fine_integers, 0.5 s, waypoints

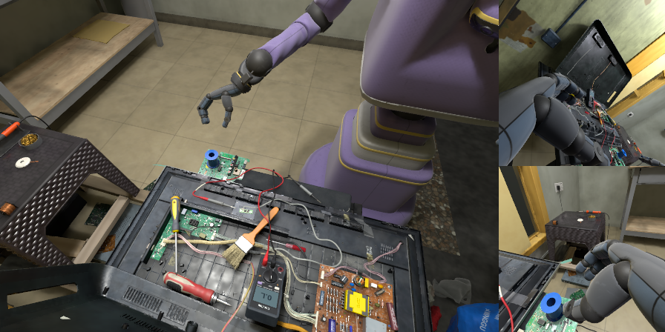R 328 -588 127, 65 2 -76, -1 -100 -3, 44, tips 17 10 106, 26 70 107, 7 70 107. L 355 89 220, -5 -100 -3, -100 5 8, 83, tips 17 11 104, 26 -92 107, 7 -92 107. Camera 809 -344 626, -57 -17 -81, -28 96 0
32837,-58844,12749,-29167,290,-10863,4438,1663,1020,10559,2632,7018,10681,718,7018,10681,35535,8873,21955,12301,-11960,10971,8260,1677,1078,10424,2632,-9175,10657,718,-9175,10657

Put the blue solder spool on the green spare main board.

31965,-58878,15902,-29157,269,-10870,4435,1665,1029,10561,2632,6989,10681,718,7005,10675,35542,8863,21956,12298,-11967,10978,8260,1675,1077,10424,2632,-9174,10657,718,-9174,10657
